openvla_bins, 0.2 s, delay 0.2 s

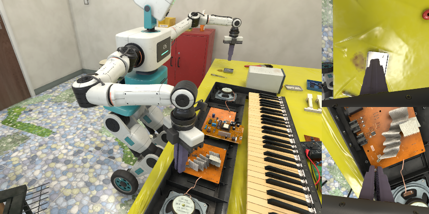R 61 193 625, 0 87 50, 56 41 -72, 6. L 530 -372 1499, 0 87 50, 99 6 -10, 0. Base. Camera 516, 0 -87 -50

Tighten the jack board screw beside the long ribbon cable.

128 128 129 128 197 167 12 128 128 128 128 128 128 0 128 128 128
